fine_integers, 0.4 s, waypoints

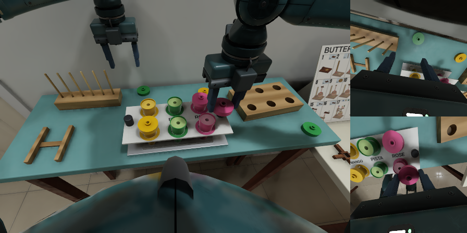R 366 -114 154, -1 0 -100, 19 -98 0, 51. L 551 160 152, -1 0 -100, 12 -99 0, 68. Base. Head 0 50. Camera 106 0 418, 64 0 -77, 0 -100 0
36582,-11434,15377,31248,3066,-100,5099,55098,16033,15244,31349,1915,-125,6758,0,0,0,17,8726

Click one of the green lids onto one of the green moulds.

36443,-8484,13730,31350,1924,-103,4156,58329,13092,7490,31333,1902,-34,6758,-3,4,1,19,8725
